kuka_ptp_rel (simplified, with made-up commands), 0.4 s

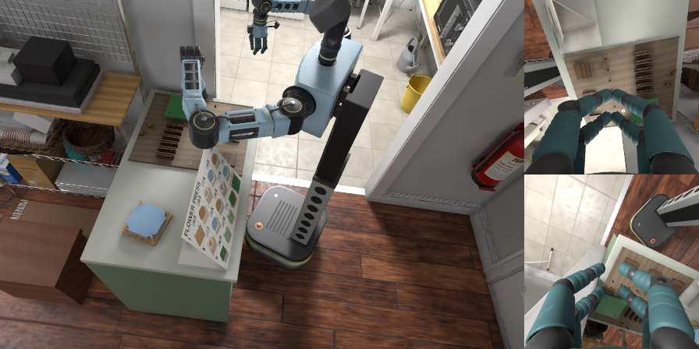R joints 76 64 -69 118 -92 101 97, 421 -251 1146, 0 0 -100, -71 70 0, 16, tips 19 -16 131, 19 16 131, -19 16 131, -19 -16 131. L joints 91 50 -84 105 -88 96 65, 468 196 1153, 0 0 -100, 98 18 0, 0, tips 18 7 130, 19 -6 130, -19 -7 130, -19 7 130. Torso joints 849. Base. Camera -125 999 2142, 18 -53 -83, -89 -45 9

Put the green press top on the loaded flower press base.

R: PTP_REL {A1 -0.01, A2 -0.07, A3 -0.03, A4 -0.16, A5 -0.03, A6 -0.01, A7 -0.09}
R: GRIP(15.8)
L: PTP_REL {A1 -0.02, A2 -0.11, A3 -0.02, A4 -0.17, A5 -0.02, A6 0.00, A7 -0.07}
L: GRIP(0.3)
SET_base({forward 7.1, left -7.1, turn_left 2.92})
